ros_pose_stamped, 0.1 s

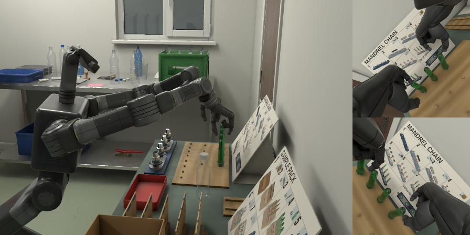R 687 -83 1009, 1 0 -100, 100 9 1, 25, tips 15 19 124, 15 75 125, 6 43 74, -10 40 66, -21 39 59. L 674 75 1021, 3 -2 -100, -87 48 -4, 25, tips 15 -19 125, 15 -74 125, 6 -44 74, -10 -41 65, -22 -39 59. Base. Camera 310 -1473 1475, 13 95 -27, 99 -13 1
right_pose: {position: {x: 0.6866, y: -0.0832, z: 1.0089}, orientation: {x: 0.675, y: 0.738, z: 0.003, w: 0.002}}
right_gripper: {position: 0.0247}
right_thumb: {thumb_x: 0.0153, thumb_y: 0.0192, thumb_z: 0.1241}
right_index: {index_x: 0.0149, index_y: 0.0746, index_z: 0.1255}
right_middle: {middle_x: 0.0063, middle_y: 0.0432, middle_z: 0.0739}
right_ring: {ring_x: -0.0101, ring_y: 0.0400, ring_z: 0.0661}
right_little: {little_x: -0.0211, little_y: 0.0394, little_z: 0.0593}
left_pose: {position: {x: 0.6740, y: 0.0753, z: 1.0213}, orientation: {x: -0.508, y: 0.861, z: -0.018, w: 0.008}}
left_gripper: {position: 0.0253}
left_thumb: {thumb_x: 0.0150, thumb_y: -0.0186, thumb_z: 0.1246}
left_index: {index_x: 0.0153, index_y: -0.0744, index_z: 0.1255}
left_middle: {middle_x: 0.0064, middle_y: -0.0435, middle_z: 0.0738}
left_ring: {ring_x: -0.0102, ring_y: -0.0407, ring_z: 0.0655}
left_little: {little_x: -0.0216, little_y: -0.0391, little_z: 0.0592}
base: {forward: 0.0000, left: 0.0000, turn_left: 0.000}

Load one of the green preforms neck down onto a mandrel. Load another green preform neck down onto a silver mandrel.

right_pose: {position: {x: 0.6867, y: -0.0835, z: 1.0088}, orientation: {x: 0.675, y: 0.738, z: 0.003, w: 0.002}}
right_gripper: {position: 0.0253}
right_thumb: {thumb_x: 0.0154, thumb_y: 0.0183, thumb_z: 0.1248}
right_index: {index_x: 0.0148, index_y: 0.0743, index_z: 0.1255}
right_middle: {middle_x: 0.0062, middle_y: 0.0433, middle_z: 0.0742}
right_ring: {ring_x: -0.0102, ring_y: 0.0402, ring_z: 0.0657}
right_little: {little_x: -0.0214, little_y: 0.0394, little_z: 0.0586}
left_pose: {position: {x: 0.7143, y: 0.0692, z: 1.0190}, orientation: {x: -0.474, y: 0.880, z: -0.025, w: 0.014}}
left_thumb: {thumb_x: 0.0149, thumb_y: -0.0187, thumb_z: 0.1247}
left_index: {index_x: 0.0159, index_y: -0.0746, index_z: 0.1253}
left_middle: {middle_x: 0.0057, middle_y: -0.0437, middle_z: 0.0740}
left_ring: {ring_x: -0.0103, ring_y: -0.0407, ring_z: 0.0649}
left_little: {little_x: -0.0213, little_y: -0.0391, little_z: 0.0586}
base: {forward: -0.0001, left: 0.0001, turn_left: 0.000}
